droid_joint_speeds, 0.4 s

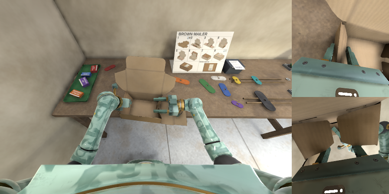R joints 15 13 -11 87 124 -92 119, 434 -56 80, 6 99 -11, -100 6 -2, 67. L joints 12 6 -19 113 38 -98 42, 480 123 35, 51 -22 -83, -20 -97 13, 37. Torso joints 321. Base. Head 0 54. Camera 144 0 567, 58 0 -81, 0 -100 0

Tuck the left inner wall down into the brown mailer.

[0.00, 0.00, 0.00, 0.00, -0.01, 0.00, 0.00, 0.38, 0.04, -0.13, -0.28, -0.06, -0.72, -0.29, 0.22, 1.00, 0.000, 0.000, 0.000, 0.000, 0.00, 0.00]
